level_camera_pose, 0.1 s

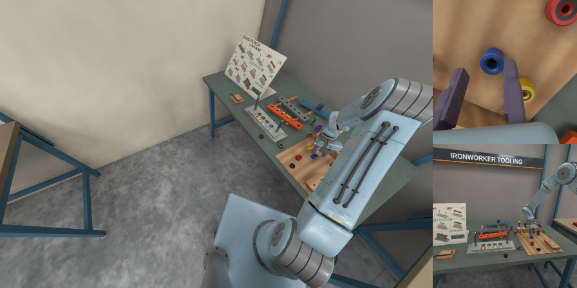R 515 655 375, -10 97 -24, -93 0 37, 41. Camera 699, 0 84 54, 100 0 0
R629664344490597476407500537041

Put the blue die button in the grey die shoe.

R629667344490597476407500537041
